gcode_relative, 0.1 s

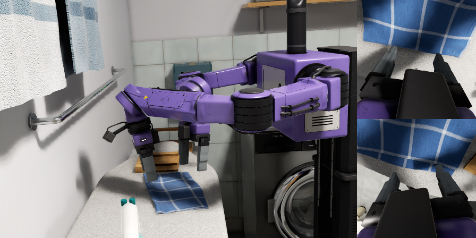R 430 131 202, 11 10 -99, 43 -90 -4, 80. L 561 167 207, -13 -1 -99, -7 100 0, 80. Base. Camera 615 1266 612, -13 -96 -23, -99 15 -7

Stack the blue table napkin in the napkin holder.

T1 G91 G1 X1.1 Y6.0 Z-1.5 A-0.3 B-0.6 C-3.5 S80.5
T2 G91 G1 X0.2 Y0.0 Z-1.9
